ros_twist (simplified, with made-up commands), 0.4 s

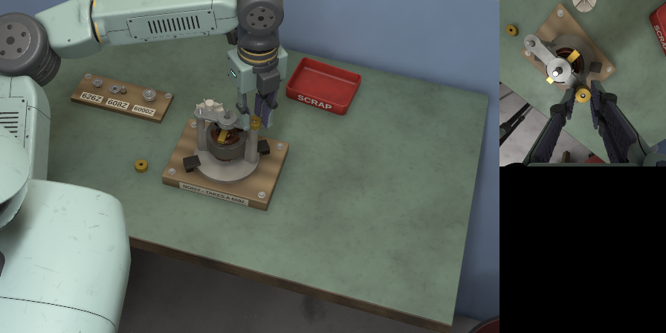R 619 -302 158, 0 0 -100, 56 -83 0, 23. Base. Camera -308 -344 1166, 63 3 -78, 8 -100 3

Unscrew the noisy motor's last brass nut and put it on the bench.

twist: {linear: {x: 0.002, y: 0.000, z: 0.000}, angular: {x: 0.00, y: 0.00, z: 1.68}}
gripper: {position: 0.018}
cmd_vel: {linear: {x: 0.000, y: 0.000}, angular: {z: 0.000}}
